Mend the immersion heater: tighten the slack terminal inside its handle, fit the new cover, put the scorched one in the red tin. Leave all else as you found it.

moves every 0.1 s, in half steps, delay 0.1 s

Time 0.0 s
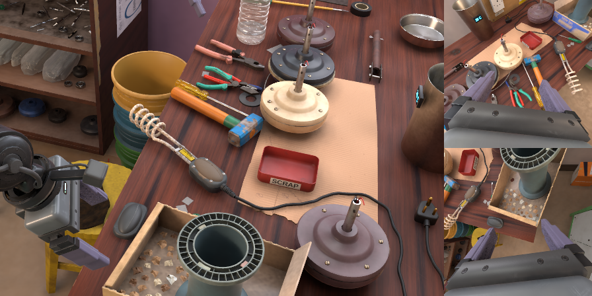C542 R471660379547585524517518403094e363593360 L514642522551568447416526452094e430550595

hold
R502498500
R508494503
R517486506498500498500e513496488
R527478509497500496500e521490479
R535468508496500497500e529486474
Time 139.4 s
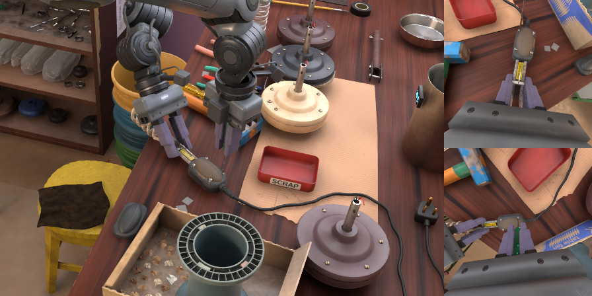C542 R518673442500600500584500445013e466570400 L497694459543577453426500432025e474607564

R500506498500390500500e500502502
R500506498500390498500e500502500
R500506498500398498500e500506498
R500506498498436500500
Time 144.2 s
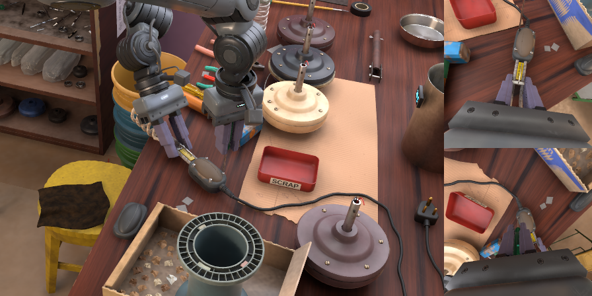C542 R518673442500600500425500434013e466570400 L497694459544576453426500432025e474607564

R499506496500390498500e500502498
R500506498500390498500e500502500
R500506498498392498500e500508502
R500506498498392498500e500508502
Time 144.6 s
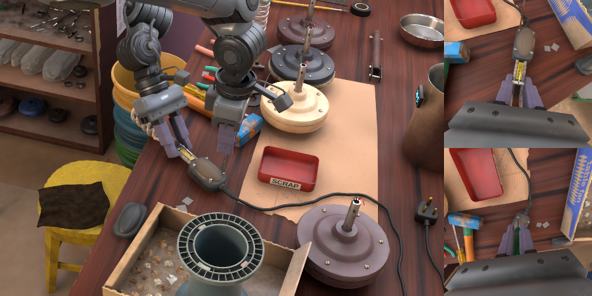C542 R518673442500600501497501400013e466570400 L497694459544576453426500432025e474607564

R500506498500390500500e500500502
R500506498500390500500e500500502
R500506498500390498500e500502498
R500506498500392498500e500500498
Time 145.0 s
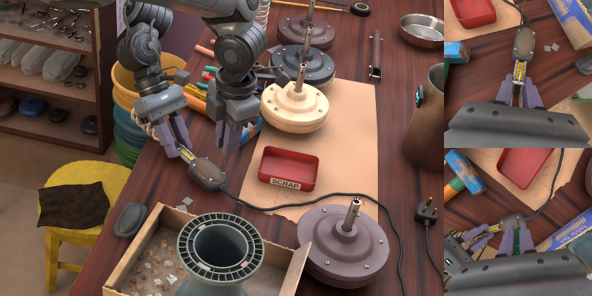C542 R518673442499600500563501422013e466570400 L497694459544576453426500432025e474607564

R500506498500392498500e500502500
R500506498500390498500e500504500
R500506498500390500500e500502500
R500506498500398500500
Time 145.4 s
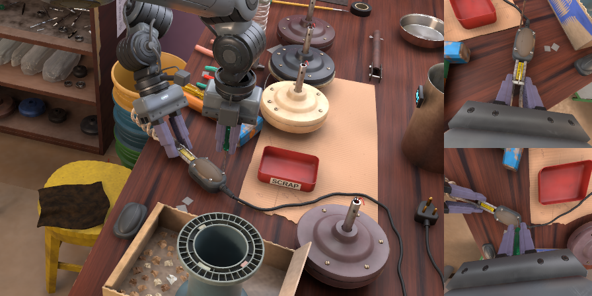C542 R518673442500600500600500493013e466569400 L497694459544577453426500432025e474607564

R500506498500436498500
hold
hold
hold
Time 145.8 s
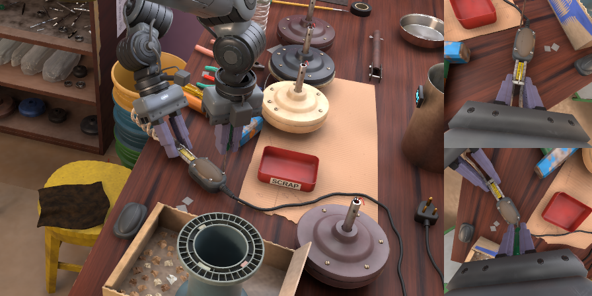C542 R518673442500600501592500540013e465567400 L497694459544577453426500432025e474607564

R500500498
R500494498498506500500
R500494500498544500500
R500496502500584500500
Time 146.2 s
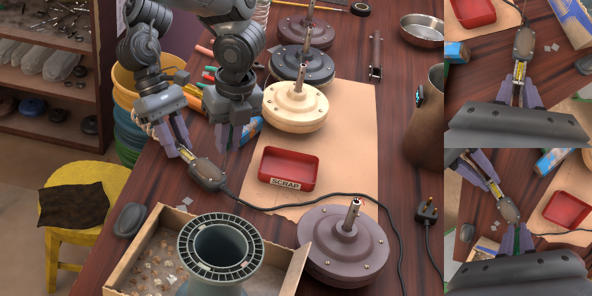C542 R518672441500600500597500526013e465568400 L497694459544576453426500432025e474607564

R500500500500602500500
R500500498500604500500
R500500500500604500500
R500500500500606500500
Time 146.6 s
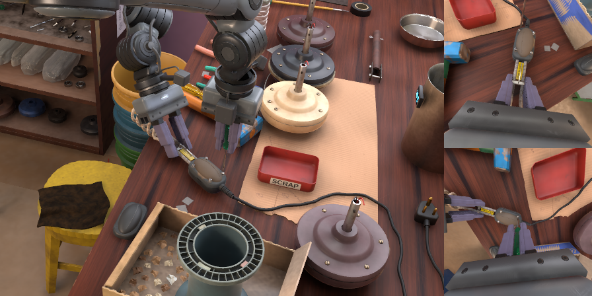C542 R518672441500600500586500449013e466574397 L497694459544577453426500432025e474607564

R500500500500606500500
R500500500500606500500e501516496
R500500500500606500500e498502498
R500500502500606500500e500494502
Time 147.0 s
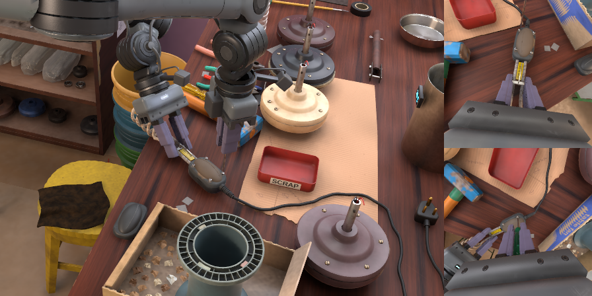C542 R518672441500600500531500405013e466578396 L497694459544577453426500432025e474607564

R500500502500604500500
R500500500500606500500e500502498
R500502500500606500500e500498500
R500500500500606500500e502498500
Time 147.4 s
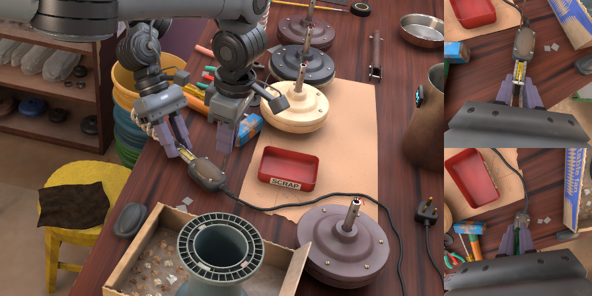C542 R518672442500600500444500417013e466578396 L497694459544577453426500432025e474607564

R500500500500606500500e500496500
R502498500500606500500e500494502
R500500500500606500500
R500500500500606502500e500506502
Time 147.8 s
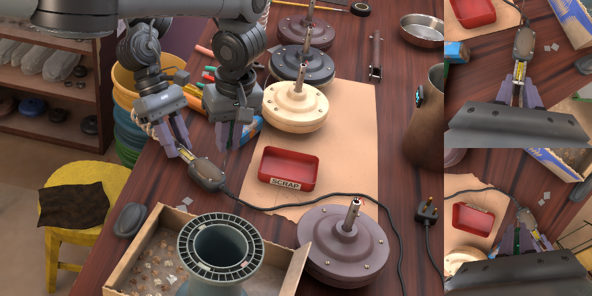C542 R518672442500600500401500485013e466578396 L497694459544577453426500432025e474607564

R500500500500606502500e501492506
R502500500500606500500e502494502
R502500500500606500500e502504500
R500500500500606500500e502502500
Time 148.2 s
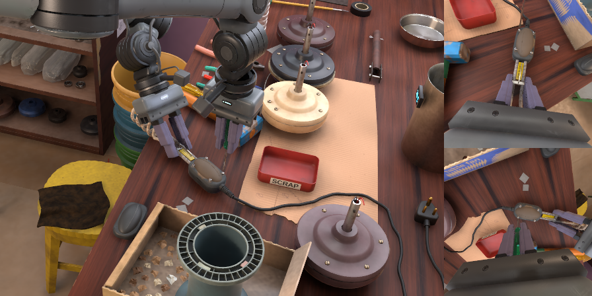C542 R518672442500600500421500562013e466578396 L497694459544577453426500432025e474607564

R500500500500606500500e502498500
R500500500500598500500
R500506500500560500500e500508500
R502512498500514500500
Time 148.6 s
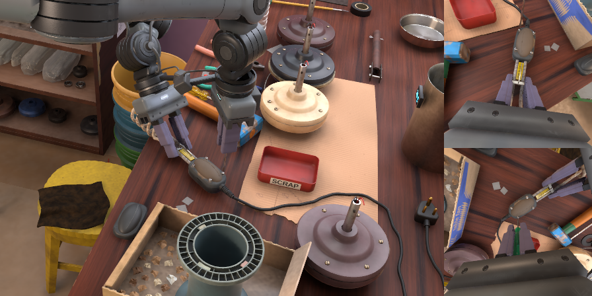C542 R518672442500600500474500597013e466579396 L497694459544577453426500432025e474607564

R500508500500458500500
R500506500500414500500
R498506500500394500500
R498506500500392498500
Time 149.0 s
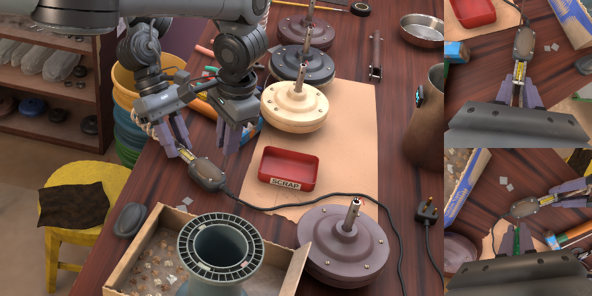C542 R518673442500600501431499573013e466576397 L497694459543577453426500432025e474607564

R498506500500392498500
R498506500498390500500
R498506498498390500500
R498506498500392498500e499486504
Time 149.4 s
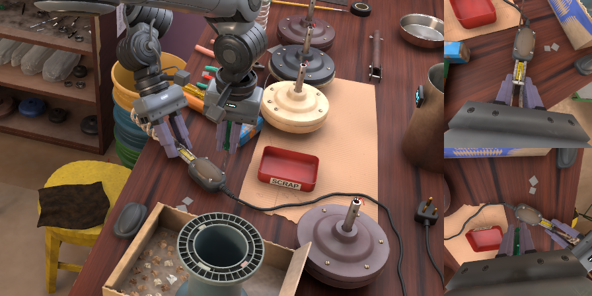C542 R518673442500600501400500499013e466570399 L497694459543577453426500432025e474607564

R498506498500390498500e499496504
R498506498498390500500e501502504
R500506498498392500500e502506500
R500506498500390498500e500502500
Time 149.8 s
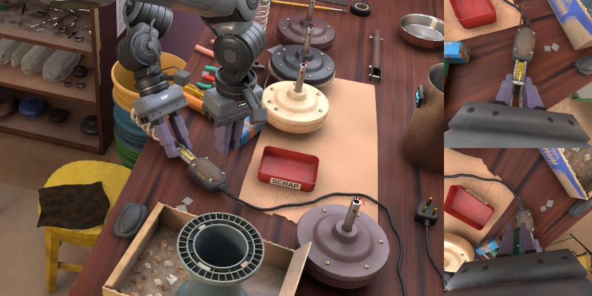C542 R518673442499600500432500427013e466570400 L497694459543577453426500432025e474607564

R499506496500390498500e500502498
R500506498500392498500e500500500
R498506498498392500500e501502504
R500506498498390498500e500504502
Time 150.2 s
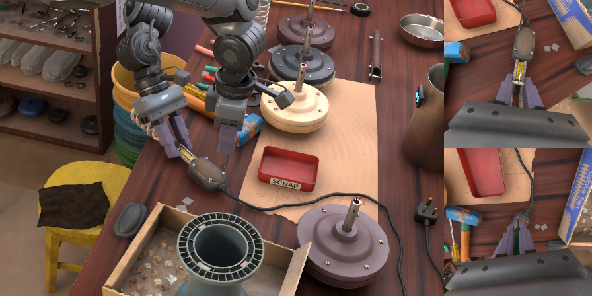C542 R518672442500600501496501400013e466569399 L497694459543577453426500432025e474607564

R500506498500390500500e500508500
R500506498500390500500e500502502
R500506498500392498500e500496500
R500506498500392498500e500502500
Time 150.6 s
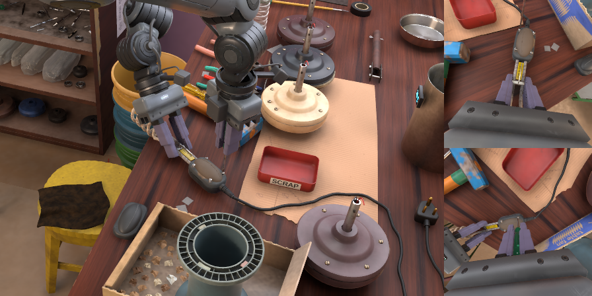C542 R518672442500600501577501437013e465569400 L497694459543577453426500432025e474607564

R500506498498390498500e500504502
R500506498500390498500e500502500
R500506498500392500500e500502502
R502506498500398500500e500506502
